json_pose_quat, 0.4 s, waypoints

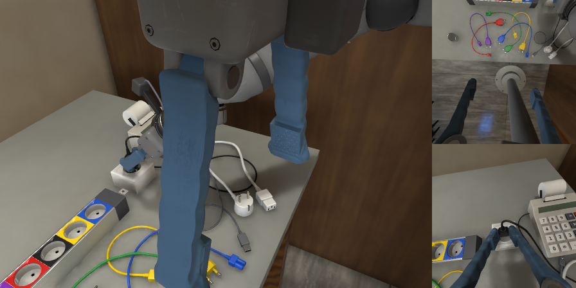R 750 39 852, 70 11 -70, 18 -98 2, 23. L 364 202 1112, 0 0 -100, 5 -100 0, 124. Camera 282 331 1273, 51 -62 -60, -79 -62 -3
{"right": {"position": [0.750, 0.039, 0.852], "rotation": [0.025, -0.919, -0.088, -0.384], "gripper": 0.023}, "left": {"position": [0.364, 0.202, 1.112], "rotation": [0.001, 1.000, 0.025, 0.000], "gripper": 0.124}}

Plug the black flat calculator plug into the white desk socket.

{"right": {"position": [0.750, 0.039, 0.842], "gripper": 0.013}}
